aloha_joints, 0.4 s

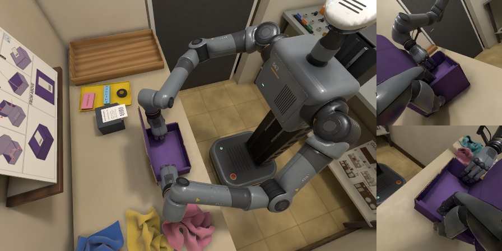R joints 57 39 -53 87 79 -83 -38, 584 -96 38, -4 -35 -94, -1 94 -35, 6, tips 17 38 122, 25 59 124, 6 60 124, -14 58 120. L joints 36 29 -15 81 84 -89 -65, 594 131 36, -1 -22 -98, 4 98 -22, 4, tips 17 -38 122, 25 -58 124, 6 -58 124, -14 -60 120. Torso joints 607. Base. Camera 618 345 857, -17 -46 -87, -96 29 4
[0.622, 0.507, -0.265, 1.411, 1.463, -1.546, -1.138, 0.04, 0.017, -0.038, 0.122, 0.025, -0.058, 0.124, 0.006, -0.058, 0.124, -0.014, -0.060, 0.120, 0.988, 0.674, -0.927, 1.511, 1.388, -1.449, -0.665, 0.06, 0.017, 0.038, 0.122, 0.025, 0.059, 0.124, 0.006, 0.060, 0.124, -0.014, 0.058, 0.120, 0.607, 0.000, 0.000, 0.000]

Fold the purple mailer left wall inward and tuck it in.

[0.692, 0.523, -0.412, 1.463, 1.296, -1.574, -0.992, 0.00, 0.022, -0.064, 0.109, 0.024, -0.043, 0.118, 0.006, -0.050, 0.121, -0.014, -0.059, 0.119, 0.898, 0.726, -0.845, 1.568, 1.437, -1.350, -0.740, 0.00, 0.022, 0.068, 0.105, 0.025, 0.049, 0.121, 0.006, 0.055, 0.122, -0.014, 0.056, 0.119, 0.607, 0.000, 0.000, -0.001]
